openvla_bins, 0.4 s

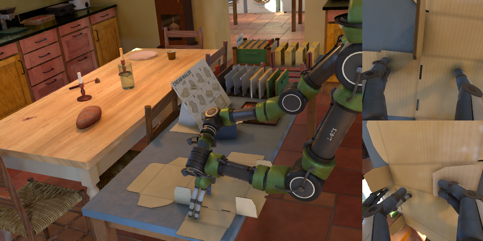R 84 203 1649, -13 99 -7, 41 12 90, 63, tips 0 -42 145, 12 38 146, -12 39 146. L 74 300 1506, -6 88 47, 42 -40 82, 126, tips 0 75 145, 12 -74 147, -12 -74 146. Base. Camera 915, -11 -91 -41

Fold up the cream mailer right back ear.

131 100 130 137 129 124 136 128 128 128 128 129 129 128 129 128 128 128 128 128 128 128 237 128 128 128 128 128 128 128 128 128 128 128 128
